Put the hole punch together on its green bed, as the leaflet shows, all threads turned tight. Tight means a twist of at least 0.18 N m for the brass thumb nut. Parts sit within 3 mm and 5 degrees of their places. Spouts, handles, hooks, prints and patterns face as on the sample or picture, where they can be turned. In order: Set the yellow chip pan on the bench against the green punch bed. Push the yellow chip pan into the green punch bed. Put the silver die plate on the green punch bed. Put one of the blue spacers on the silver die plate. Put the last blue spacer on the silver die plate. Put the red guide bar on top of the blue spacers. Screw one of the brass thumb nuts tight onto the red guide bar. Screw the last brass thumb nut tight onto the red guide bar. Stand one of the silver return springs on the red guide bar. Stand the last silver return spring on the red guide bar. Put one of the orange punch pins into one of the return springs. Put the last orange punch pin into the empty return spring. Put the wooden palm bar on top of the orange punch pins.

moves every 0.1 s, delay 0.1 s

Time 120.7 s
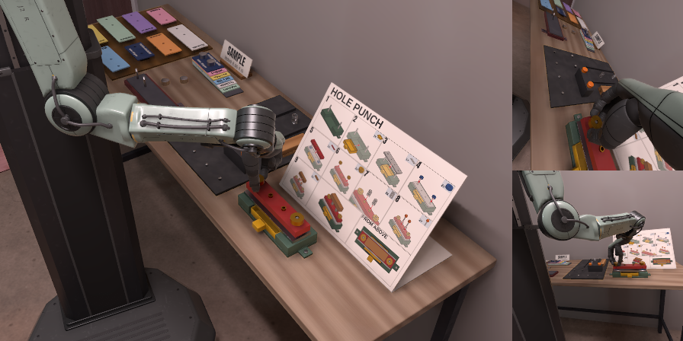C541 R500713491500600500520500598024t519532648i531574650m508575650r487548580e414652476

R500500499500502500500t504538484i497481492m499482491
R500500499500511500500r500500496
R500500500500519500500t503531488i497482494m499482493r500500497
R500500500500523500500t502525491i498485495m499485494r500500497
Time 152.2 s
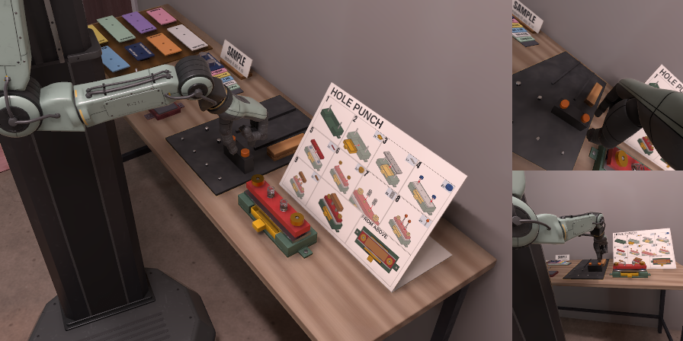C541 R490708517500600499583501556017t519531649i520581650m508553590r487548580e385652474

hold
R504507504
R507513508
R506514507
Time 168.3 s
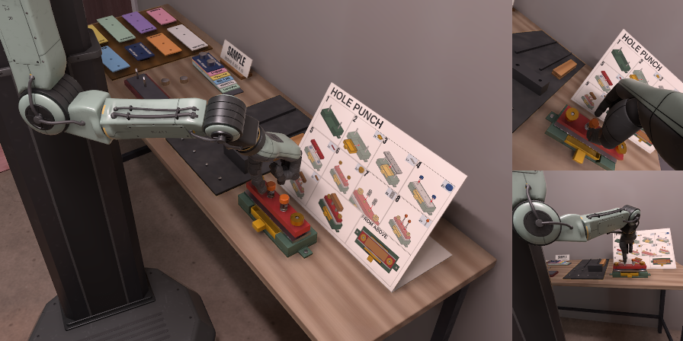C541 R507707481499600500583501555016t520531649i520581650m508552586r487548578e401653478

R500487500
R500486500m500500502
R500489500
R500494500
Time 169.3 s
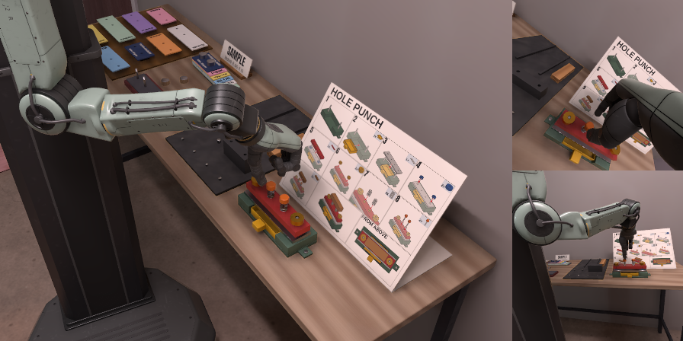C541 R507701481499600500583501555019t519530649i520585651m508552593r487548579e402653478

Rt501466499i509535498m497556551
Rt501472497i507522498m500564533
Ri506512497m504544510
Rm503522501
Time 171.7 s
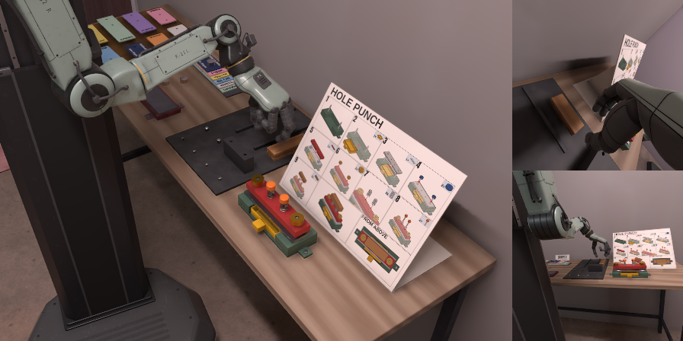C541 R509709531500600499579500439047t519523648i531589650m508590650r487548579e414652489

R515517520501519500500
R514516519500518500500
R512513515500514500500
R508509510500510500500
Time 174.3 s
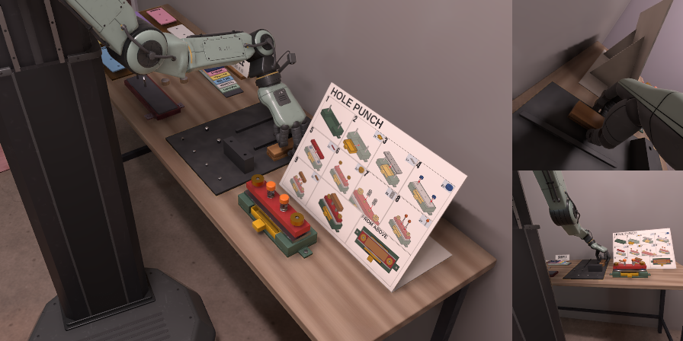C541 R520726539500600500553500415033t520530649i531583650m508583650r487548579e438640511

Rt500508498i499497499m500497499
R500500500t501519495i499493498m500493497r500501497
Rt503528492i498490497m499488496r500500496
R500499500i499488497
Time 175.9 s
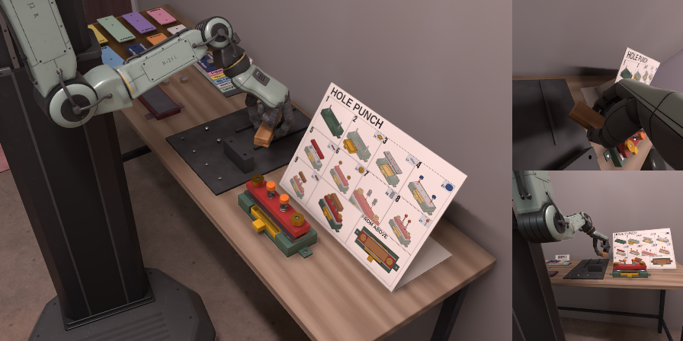C541 R505702526499600500596501473030t520532648i531581650m508581650r487551568e407653483

R498492467500479500500
R502496466500481499500
R504498464500483499500
R504499463500484500500
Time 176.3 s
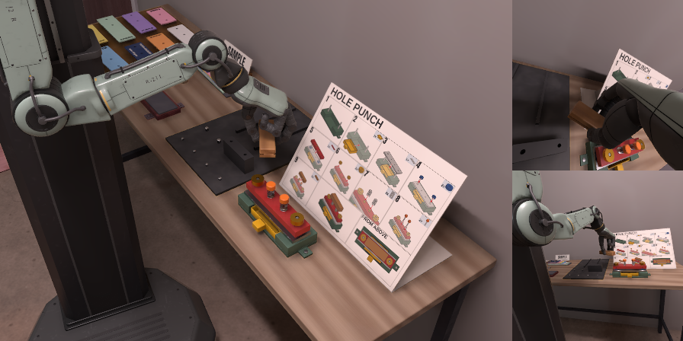C541 R505699511500600501600500504030t520532648i531581650m508581650r487552568e396653476

R505500463499483500500
R506500463499483500500
R506500463499484500500
R506501462499484500500
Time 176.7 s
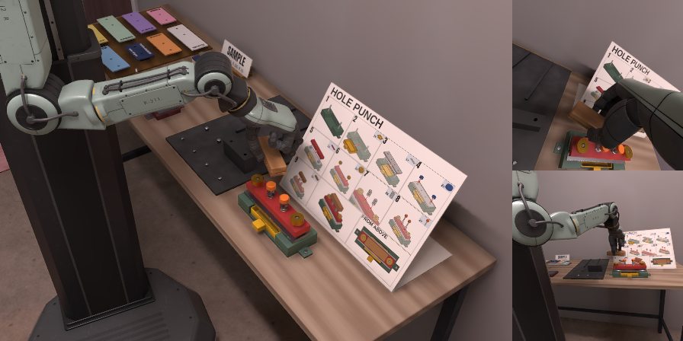C541 R507699494500600501596500529030t520532648i531581650m508581650r487552568e395653478

R506500459499482500500
R505501462499483500500
R504505474499489500500
R502506487499494500500
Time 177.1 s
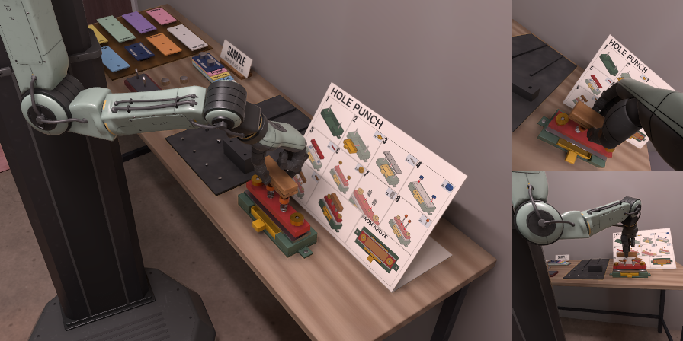C541 R510700477500600500585500552030t520532648i531581650m508581650r487552568e403653478

R500504495
hold
hold
R501499500500500501500
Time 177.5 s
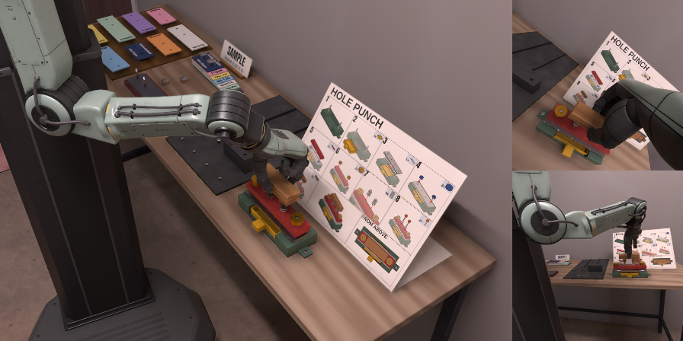C541 R510701475500600500584500555030t520532648i531581650m508581650r487552568e405653477

hold
hold
R499504501501499500500
R499507501502499500500
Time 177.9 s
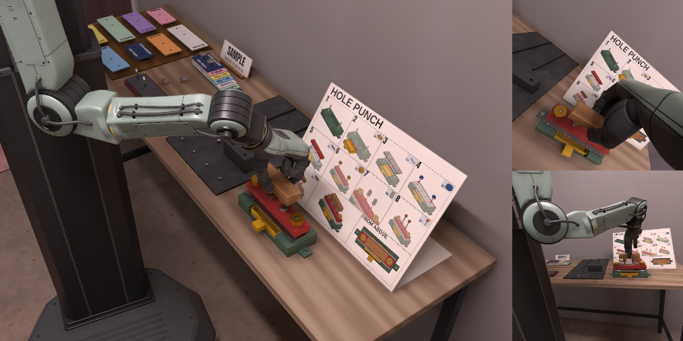C541 R510701475499600500583501555030t520532648i531581650m508581650r487552568e406653477

R500507500
R500506499
R500505500
R500504500
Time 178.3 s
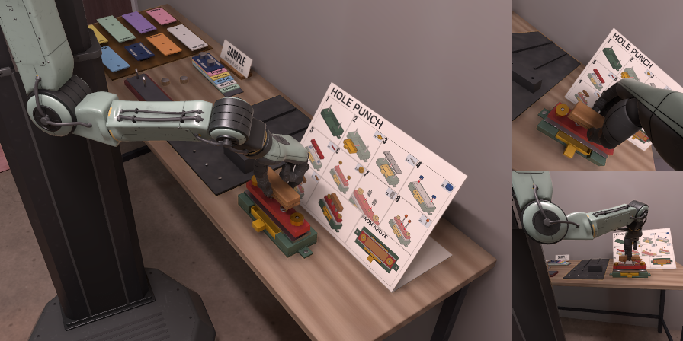C541 R510704475499600501583500556030t520532648i531581650m508581650r487552568e406653477

R500502500
hold
hold
R500501500t501513497i499493498m500494498
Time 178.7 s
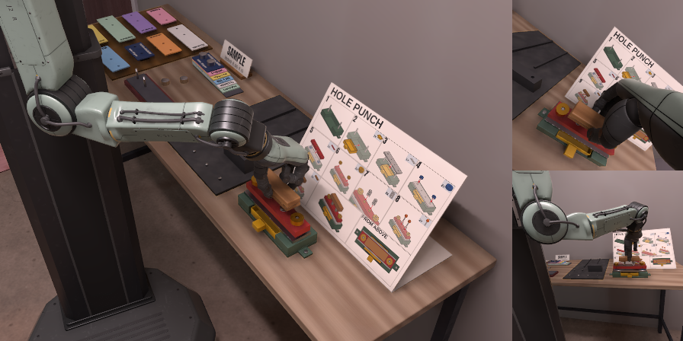C541 R510705475499600501583500556030t520532648i531581650m508581650r487552568e406653477

Rt499500500i500499500m500499500
Rt500499500i500501500m500501500
R499500500500500501500
Rt501500500i500502500m500501500
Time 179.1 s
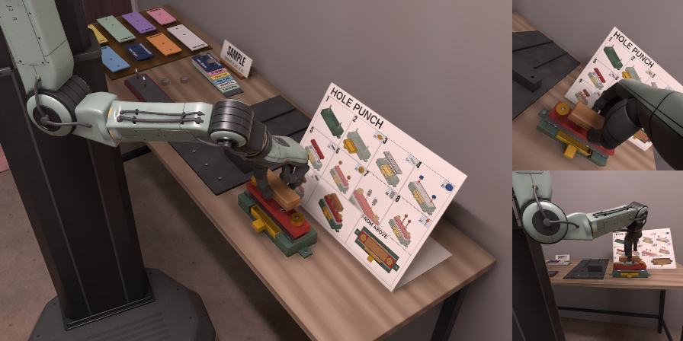C541 R510705475499600501583500556033t519530649i531582650m508582650r487552568e406653477

Rm500501500
Rt500496500i500505500m500505500r500500501
Rt500491500i500507500m500509500r500498505
Rm500507500r500497508
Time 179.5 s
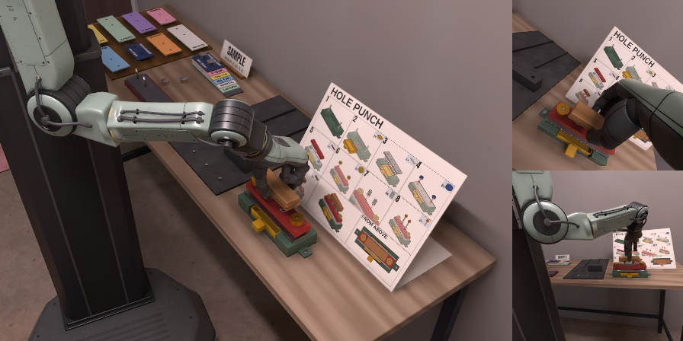C541 R510705475498600501583501556039t520528649i531586650m508586650r487552568e406653477

Rt500495500m500503500r500497508
Rt500499500r500499506
Rr500500504
R500494500
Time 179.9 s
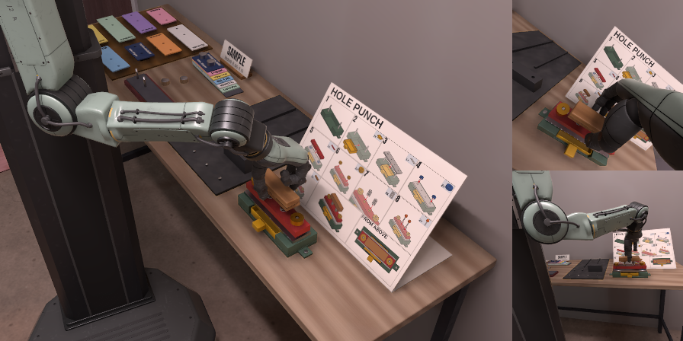C541 R510705475498600501583501556050t520521649i531590650m508591650r487549577e406653477

R500483500
R498471498
R493462495
R487460491
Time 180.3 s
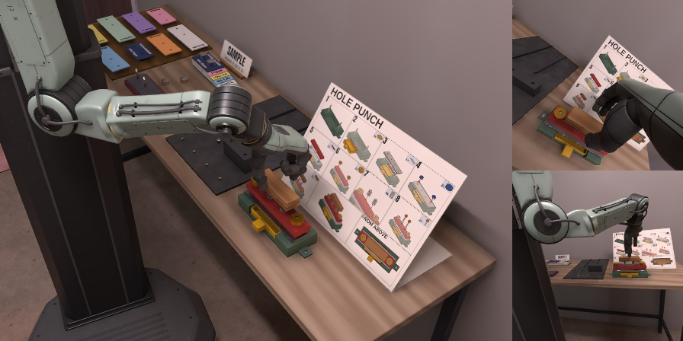C541 R509696475499600501583500556050t520521649i531590650m508591650r487549579e406653476

R482462488r500499501
R482468488
R486477491
R492487495
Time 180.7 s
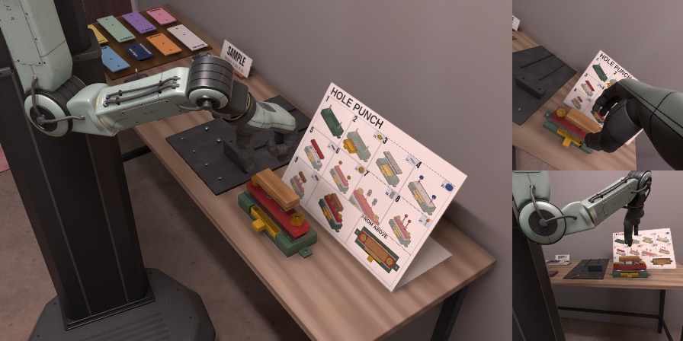C541 R502680470499600501583500556050t520522649i531590650m508591650r487548580e405653476

R497495498
hold
hold
hold
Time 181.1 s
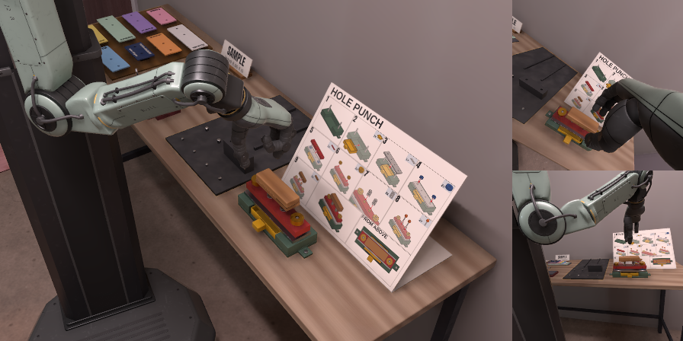C541 R501678469499600501583500556050t520522649i531590650m508591650r487548580e405653476

hold
hold
hold
hold
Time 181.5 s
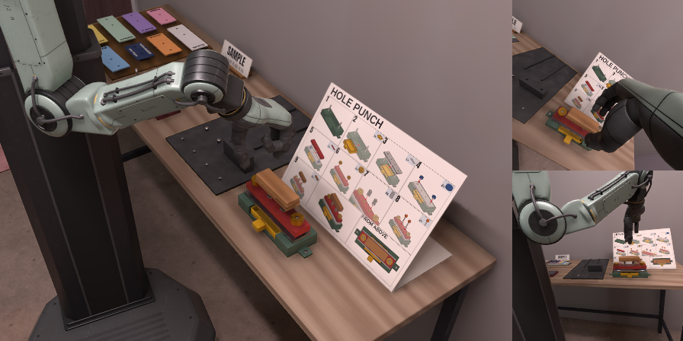C541 R501678469498600501583501556050t520522649i531590650m508591650r487548580e405653476

hold
hold
hold
hold
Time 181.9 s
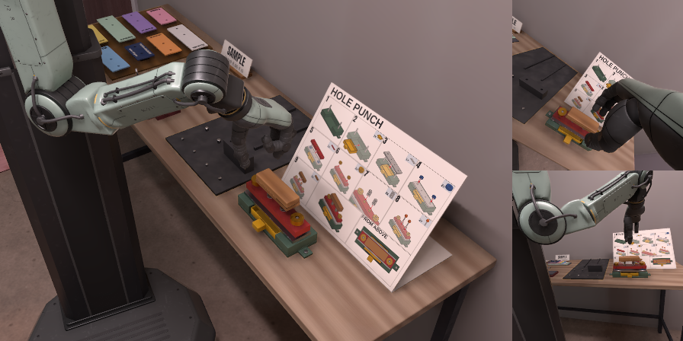C541 R501678469498600501583501556050t520522649i531590650m508591650r487548580e405653476

done
